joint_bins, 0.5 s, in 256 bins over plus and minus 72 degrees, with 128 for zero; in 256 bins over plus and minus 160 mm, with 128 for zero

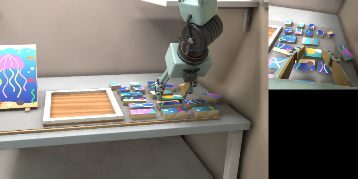R joints 50 54 100 98 31 40, 765 -618 791, 67 -1 -74, -2 -100 0, 79. Torso joints 76. Base. Camera -298 -250 1164, 93 -20 -31, -20 -98 2

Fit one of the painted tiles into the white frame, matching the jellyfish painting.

128 126 128 125 128 132 100 128 128 128 128
